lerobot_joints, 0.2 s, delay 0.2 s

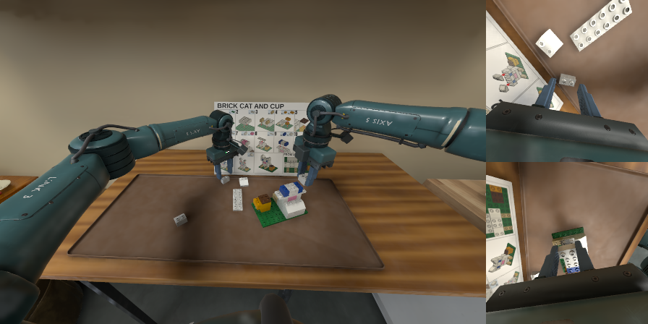R joints 104 25 -102 81 -76 87 -65, 524 -116 118, 0 0 -100, -88 -48 0, 31. L joints 90 22 -93 60 -89 88 -90, 593 161 47, 0 1 -100, -79 62 1, 42. Torso joints 411. Base. Camera 116 14 442, 81 13 -57, 16 -99 0
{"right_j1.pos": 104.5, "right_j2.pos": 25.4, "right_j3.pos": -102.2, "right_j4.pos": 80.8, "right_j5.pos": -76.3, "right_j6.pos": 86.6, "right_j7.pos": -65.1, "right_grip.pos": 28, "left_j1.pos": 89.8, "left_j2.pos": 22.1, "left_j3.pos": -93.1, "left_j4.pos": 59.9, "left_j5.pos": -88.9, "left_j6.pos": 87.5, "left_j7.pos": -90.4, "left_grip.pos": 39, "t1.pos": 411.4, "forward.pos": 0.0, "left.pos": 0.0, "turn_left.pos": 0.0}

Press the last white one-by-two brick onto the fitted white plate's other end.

{"right_j1.pos": 102.3, "right_j2.pos": 25.6, "right_j3.pos": -103.1, "right_j4.pos": 81.7, "right_j5.pos": -77.9, "right_j6.pos": 84.3, "right_j7.pos": -64.0, "right_grip.pos": 0, "left_j1.pos": 88.2, "left_j2.pos": 22.0, "left_j3.pos": -93.5, "left_j4.pos": 59.4, "left_j5.pos": -89.7, "left_j6.pos": 85.9, "left_j7.pos": -91.0, "left_grip.pos": 39, "t1.pos": 411.4, "forward.pos": 0.0, "left.pos": 0.0, "turn_left.pos": 0.0}
